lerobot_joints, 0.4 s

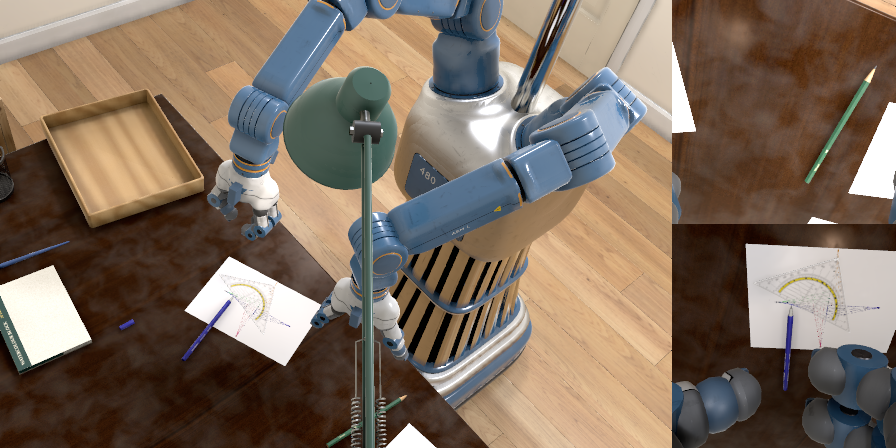R joints -9 60 4 55 -25 62 -91, 648 -65 191, 13 5 -99, -37 93 0, 21, tips 0 -23 108, 15 21 109, -15 21 109. L joints 11 56 19 68 -44 66 -45, 599 201 144, -1 6 -100, -38 92 6, 115, tips 0 72 116, 15 -71 117, -15 -71 117. Torso joints 152. Camera 1138 578 1175, -48 -42 -77, -76 63 13
{"right_j1.pos": -9.3, "right_j2.pos": 60.3, "right_j3.pos": 4.5, "right_j4.pos": 55.4, "right_j5.pos": -25.1, "right_j6.pos": 62.2, "right_j7.pos": -90.6, "right_grip.pos": 18, "right_thumb_x.pos": 0.0, "right_thumb_y.pos": -22.8, "right_thumb_z.pos": 107.9, "right_index_x.pos": 15.3, "right_index_y.pos": 20.8, "right_index_z.pos": 109.2, "right_middle_x.pos": -15.3, "right_middle_y.pos": 20.8, "right_middle_z.pos": 109.2, "left_j1.pos": 10.8, "left_j2.pos": 56.0, "left_j3.pos": 19.5, "left_j4.pos": 68.0, "left_j5.pos": -43.9, "left_j6.pos": 66.2, "left_j7.pos": -45.3, "left_grip.pos": 100, "left_thumb_x.pos": 0.0, "left_thumb_y.pos": 72.0, "left_thumb_z.pos": 115.6, "left_index_x.pos": 15.2, "left_index_y.pos": -70.7, "left_index_z.pos": 117.3, "left_middle_x.pos": -15.2, "left_middle_y.pos": -70.7, "left_middle_z.pos": 117.3, "t1.pos": 152.2}

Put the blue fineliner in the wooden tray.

{"right_j1.pos": -9.3, "right_j2.pos": 60.1, "right_j3.pos": 4.4, "right_j4.pos": 55.1, "right_j5.pos": -24.9, "right_j6.pos": 62.7, "right_j7.pos": -90.8, "right_grip.pos": 18, "right_thumb_x.pos": 0.0, "right_thumb_y.pos": -23.1, "right_thumb_z.pos": 108.0, "right_index_x.pos": 15.3, "right_index_y.pos": 20.9, "right_index_z.pos": 109.0, "right_middle_x.pos": -15.3, "right_middle_y.pos": 20.9, "right_middle_z.pos": 109.0, "left_j1.pos": 10.7, "left_j2.pos": 55.7, "left_j3.pos": 19.5, "left_j4.pos": 67.8, "left_j5.pos": -43.8, "left_j6.pos": 66.6, "left_j7.pos": -45.5, "left_grip.pos": 100, "left_thumb_x.pos": 0.0, "left_thumb_y.pos": 72.0, "left_thumb_z.pos": 115.6, "left_index_x.pos": 15.2, "left_index_y.pos": -70.7, "left_index_z.pos": 117.3, "left_middle_x.pos": -15.2, "left_middle_y.pos": -70.7, "left_middle_z.pos": 117.3, "t1.pos": 113.3}
